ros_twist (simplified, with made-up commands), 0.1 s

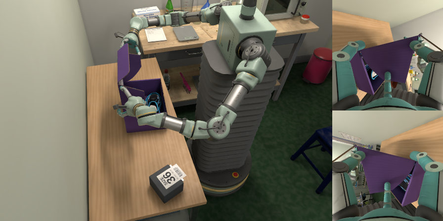R 618 -170 1124, 36 85 -38, -26 -30 -92, 110, tips 0 -64 147, 55 32 147, -54 31 146. L 623 188 1124, 34 -86 -38, 25 -31 92, 110, tips 0 63 146, 55 -32 147, -55 -31 146. Base. Camera 563 1059 1941, -10 -68 -72, -99 15 -1

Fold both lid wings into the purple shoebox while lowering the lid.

right_twist: {linear: {x: 0.021, y: 0.020, z: -0.067}, angular: {x: 0.15, y: 1.09, z: 0.04}}
right_gripper: {position: 0.110}
right_thumb: {thumb_x: 0.000, thumb_y: 0.000, thumb_z: 0.000}
right_index: {index_x: 0.000, index_y: 0.000, index_z: 0.000}
right_middle: {middle_x: 0.000, middle_y: 0.000, middle_z: 0.000}
left_twist: {linear: {x: 0.008, y: -0.019, z: -0.064}, angular: {x: -0.11, y: 1.14, z: 0.01}}
left_gripper: {position: 0.110}
left_thumb: {thumb_x: 0.000, thumb_y: 0.000, thumb_z: 0.000}
left_index: {index_x: 0.000, index_y: 0.000, index_z: 0.000}
left_middle: {middle_x: 0.000, middle_y: 0.000, middle_z: 0.000}
cmd_vel: {linear: {x: 0.000, y: 0.000}, angular: {z: 0.00}}
